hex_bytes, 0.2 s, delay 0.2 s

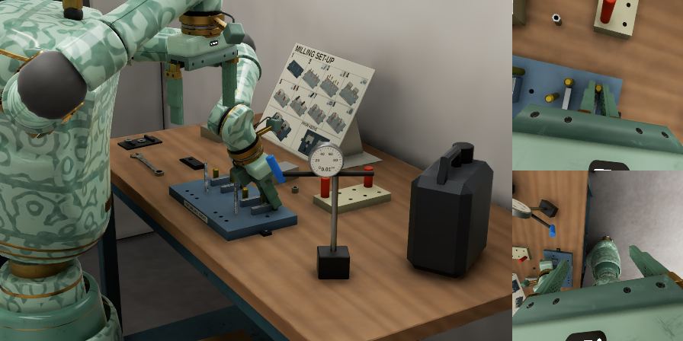R -85 383 1298, -1 100 1, -63 0 -77, 110. L 30 674 1609, 39 89 22, 49 0 -87, 11. Base. Camera 716, 0 35 94, 100 1 0

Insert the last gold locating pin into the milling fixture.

8008008008008008000007F98077FC800800800C2E800800800
